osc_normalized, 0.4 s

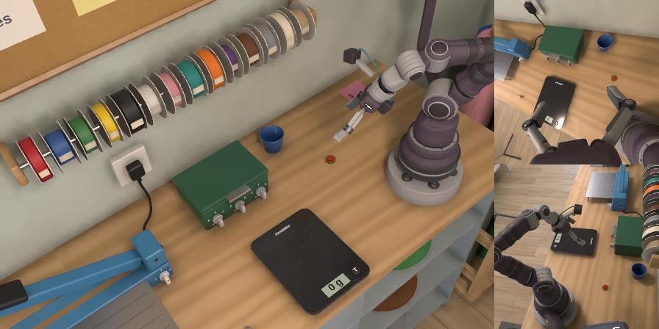R 199 88 261, 57 -6 -82, -23 -97 -9, 92. Camera 211 833 990, 17 -64 -75, -98 -15 -9

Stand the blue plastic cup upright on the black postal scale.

[0.381, -0.072, -0.100, 0.312, -0.072, -0.121, -1.00]
